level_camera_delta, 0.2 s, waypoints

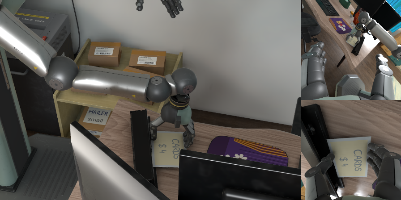R 39 1157 1078, -15 99 -1, 99 15 4, 85, tips 0 -52 145, 23 51 147, 0 51 147, -23 51 147. L 8 898 1416, 22 48 -85, -81 -39 -44, 126, tips 0 76 145, 23 -74 147, 0 -74 147, -23 -74 147. Camera 1183, -1 68 73, 100 2 0

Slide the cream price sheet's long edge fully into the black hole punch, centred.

R504497497500499502490t500507500i500495500m500495500r500495500 L500500500500500500500
